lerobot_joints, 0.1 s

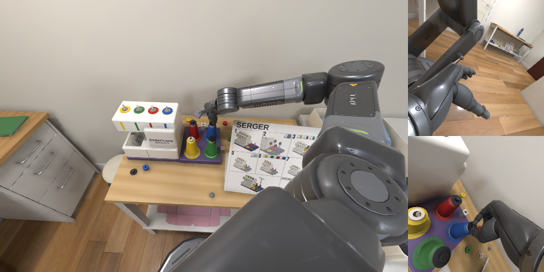R joints 93 75 -114 113 40 -56 70, 450 -397 910, 1 -12 -99, 98 -21 3, 1, tips 13 35 123, 16 57 124, 6 45 63, -10 43 56, -22 41 51. L joints -2 17 -26 30 41 -94 -107, -83 335 539, -77 44 -47, 51 86 -3, 96, tips 15 12 123, 21 -106 124, 4 -106 125, -13 -107 122, -28 -104 102. Torso joints 331. Base. Head -37 49. Camera 54 -46 1420, 52 -40 -76, -61 -80 1
{"right_j1.pos": 93.0, "right_j2.pos": 74.7, "right_j3.pos": -113.8, "right_j4.pos": 113.4, "right_j5.pos": 39.9, "right_j6.pos": -56.3, "right_j7.pos": 70.0, "right_grip.pos": 1, "right_thumb_x.pos": 12.5, "right_thumb_y.pos": 34.5, "right_thumb_z.pos": 123.4, "right_index_x.pos": 16.0, "right_index_y.pos": 56.9, "right_index_z.pos": 124.2, "right_middle_x.pos": 6.4, "right_middle_y.pos": 44.8, "right_middle_z.pos": 62.5, "right_ring_x.pos": -10.1, "right_ring_y.pos": 43.4, "right_ring_z.pos": 55.7, "right_little_x.pos": -21.8, "right_little_y.pos": 41.4, "right_little_z.pos": 50.9, "left_j1.pos": -1.7, "left_j2.pos": 17.3, "left_j3.pos": -26.2, "left_j4.pos": 30.5, "left_j5.pos": 40.5, "left_j6.pos": -93.8, "left_j7.pos": -107.0, "left_grip.pos": 100, "left_thumb_x.pos": 15.0, "left_thumb_y.pos": 12.0, "left_thumb_z.pos": 123.1, "left_index_x.pos": 21.1, "left_index_y.pos": -105.7, "left_index_z.pos": 124.2, "left_middle_x.pos": 4.0, "left_middle_y.pos": -106.2, "left_middle_z.pos": 125.3, "left_ring_x.pos": -12.6, "left_ring_y.pos": -106.9, "left_ring_z.pos": 121.5, "left_little_x.pos": -28.2, "left_little_y.pos": -104.4, "left_little_z.pos": 102.2, "t1.pos": 331.2, "forward.pos": 0.0, "left.pos": 0.0, "turn_left.pos": 0.0, "pan.pos": -37.2, "tilt.pos": 48.7}

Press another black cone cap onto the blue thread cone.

{"right_j1.pos": 92.7, "right_j2.pos": 74.8, "right_j3.pos": -113.9, "right_j4.pos": 113.6, "right_j5.pos": 40.0, "right_j6.pos": -56.2, "right_j7.pos": 69.8, "right_grip.pos": 0, "right_thumb_x.pos": 17.2, "right_thumb_y.pos": 51.5, "right_thumb_z.pos": 117.9, "right_index_x.pos": 18.5, "right_index_y.pos": 41.7, "right_index_z.pos": 117.8, "right_middle_x.pos": 6.4, "right_middle_y.pos": 44.8, "right_middle_z.pos": 62.4, "right_ring_x.pos": -10.2, "right_ring_y.pos": 43.7, "right_ring_z.pos": 55.4, "right_little_x.pos": -21.4, "right_little_y.pos": 41.4, "right_little_z.pos": 51.0, "left_j1.pos": -1.9, "left_j2.pos": 17.5, "left_j3.pos": -26.1, "left_j4.pos": 31.2, "left_j5.pos": 40.6, "left_j6.pos": -94.1, "left_j7.pos": -106.7, "left_grip.pos": 100, "left_thumb_x.pos": 15.0, "left_thumb_y.pos": 12.0, "left_thumb_z.pos": 123.1, "left_index_x.pos": 21.1, "left_index_y.pos": -105.7, "left_index_z.pos": 124.2, "left_middle_x.pos": 4.0, "left_middle_y.pos": -106.2, "left_middle_z.pos": 125.3, "left_ring_x.pos": -12.6, "left_ring_y.pos": -106.9, "left_ring_z.pos": 121.5, "left_little_x.pos": -28.2, "left_little_y.pos": -104.4, "left_little_z.pos": 102.2, "t1.pos": 330.5, "forward.pos": 0.0, "left.pos": 0.0, "turn_left.pos": 0.0, "pan.pos": -37.3, "tilt.pos": 48.7}
